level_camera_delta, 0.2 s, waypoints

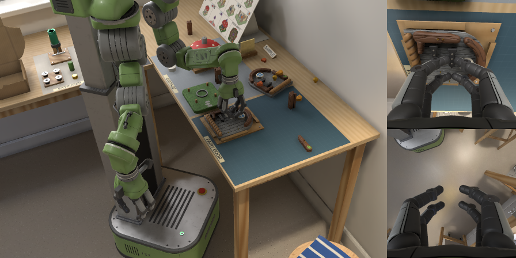R -239 1027 806, 0 100 0, 81 0 -58, 29, tips 18 -22 146, 18 23 147, -18 23 146, -18 -23 146. L 70 1107 1306, 3 100 -8, 92 0 39, 6, tips 18 12 146, 18 -11 145, -18 -7 144, -18 9 144. Base. Camera 1915, -5 67 74, 100 7 0

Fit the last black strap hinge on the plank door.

R500500500500500500501t500500500i500500500m500499500r500500500 L500501500500500500494t500497499i500505499m500500500r500500500 B500500500
